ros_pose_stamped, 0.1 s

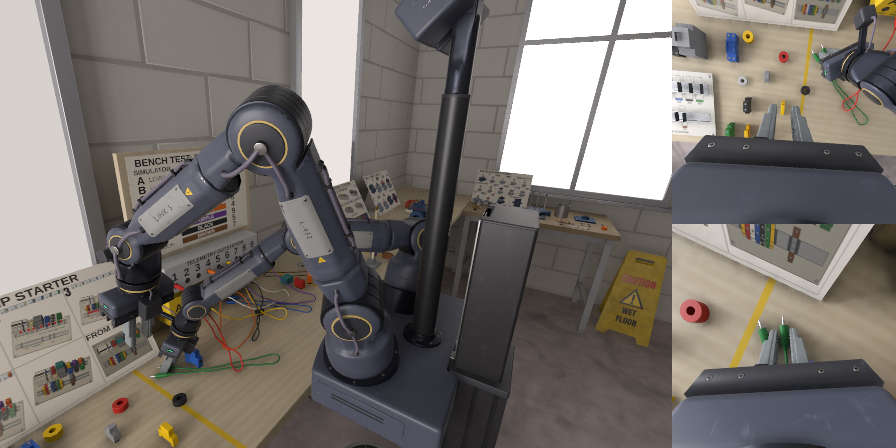R 572 273 15, 38 21 -90, 50 -87 0, 16. L 426 399 254, 26 0 -97, 0 -100 0, 20. Base. Camera -167 678 679, 47 -82 -32, -86 -51 4
right_pose: {position: {x: 0.5718, y: 0.2729, z: 0.0152}, orientation: {x: -0.942, y: -0.250, z: -0.216, w: 0.057}}
right_gripper: {position: 0.0161}
left_pose: {position: {x: 0.4257, y: 0.3994, z: 0.2541}, orientation: {x: -0.991, y: 0.001, z: -0.131, w: 0.002}}
left_gripper: {position: 0.0200}
base: {forward: 0.0000, left: 0.0000, turn_left: 0.000}

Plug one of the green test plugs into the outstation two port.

right_pose: {position: {x: 0.5717, y: 0.2734, z: 0.0150}, orientation: {x: -0.941, y: -0.250, z: -0.220, w: 0.057}}
right_gripper: {position: 0.0000}
left_pose: {position: {x: 0.4258, y: 0.3994, z: 0.2540}, orientation: {x: -0.991, y: 0.001, z: -0.131, w: 0.002}}
base: {forward: 0.0002, left: 0.0000, turn_left: 0.000}
